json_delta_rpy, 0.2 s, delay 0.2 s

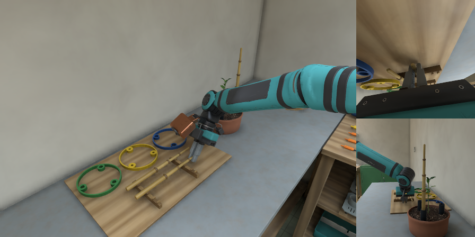R 644 -294 29, 22 53 -82, -92 39 0, 7. Base. Camera 433 347 590, 33 -80 -50, -93 -37 -3

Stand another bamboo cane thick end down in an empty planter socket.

{"arm": {"position": {"x": 0.9, "y": -4.0, "z": 23.0}, "rotation": {"roll": -0.3, "pitch": 0.4, "yaw": 0.0}, "grip": 0.00}}
